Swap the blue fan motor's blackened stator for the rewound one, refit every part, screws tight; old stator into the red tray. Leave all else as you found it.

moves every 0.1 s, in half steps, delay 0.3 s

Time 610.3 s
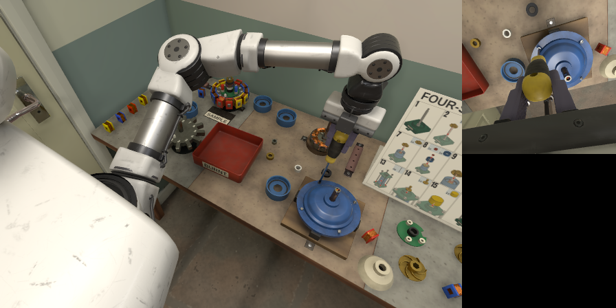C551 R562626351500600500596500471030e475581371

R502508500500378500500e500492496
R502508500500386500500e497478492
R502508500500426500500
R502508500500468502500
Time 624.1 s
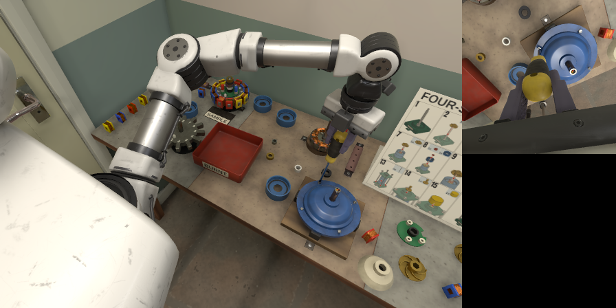C551 R562625351501600500586499449030e474581371

hold
hold
R500506500500498502500
hold
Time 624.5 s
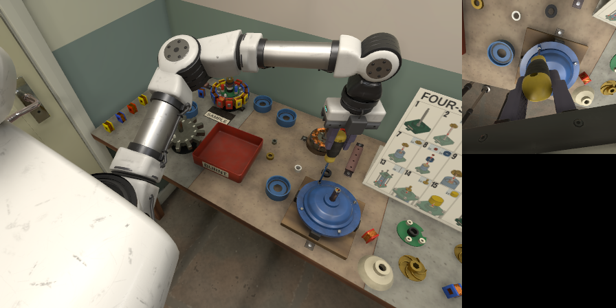C551 R562625351501600500600499500030e474581371

hold
R500504500
R502502502
R502498502
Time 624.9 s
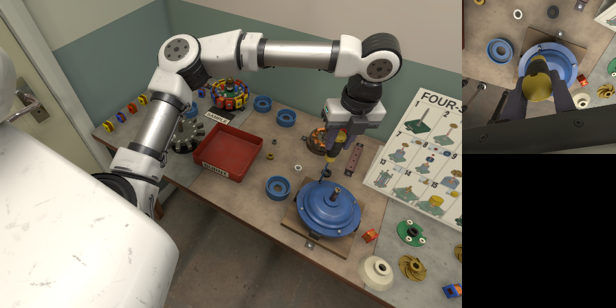C551 R562625351500600500600500501030e474581371

R500492500
R500484498
R498480500500508500500
R496484500500546500500
R492490501498588500500
